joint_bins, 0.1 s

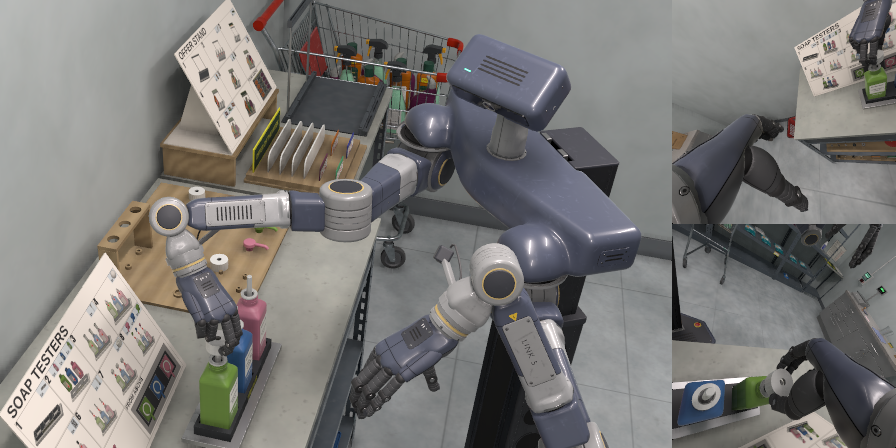R joints -36 97 98 42 -69 -108 -118, 545 25 230, 0 0 -100, -45 89 0, 34, tips 16 21 124, 24 70 126, 6 70 125, -10 43 56, -22 42 51. L joints 79 82 -30 116 87 -116 26, 348 352 380, 0 0 -100, -100 0 0, 96, tips 15 12 123, 21 -106 124, 4 -106 125, -13 -107 122, -28 -104 102. Torso joints 634. Base. Camera 745 1159 1286, -27 -77 -57, -95 29 6

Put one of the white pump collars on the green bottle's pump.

128 127 128 128 129 129 128 52 128 128 128 128 128 128 128 128 128 128 128 128 128 128 128 128 128 128 128 128 128 128 255 128 128 128 128 128 128 128 128 128 128 128 128 128 128 128 128 128 128 128
